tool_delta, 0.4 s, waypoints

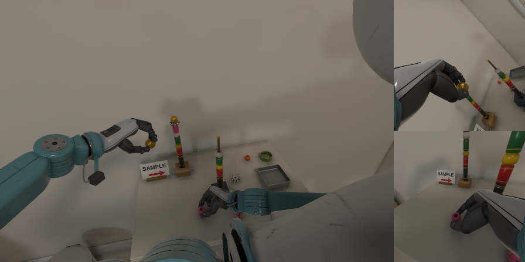R -35 606 421, -66 74 -12, -18 0 98, 9, tips 15 29 124, 15 63 125, 7 44 67. L -166 323 449, 40 79 47, -50 62 -60, 18, tips 16 -30 124, 24 -62 125, 6 -63 125. Base. Camera 635, -5 55 84, 100 9 0

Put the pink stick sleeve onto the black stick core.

R509501490500500500491t501510497i502489497m500500496 L501500500500500499485t500488497i499507498m500506498 B499500500
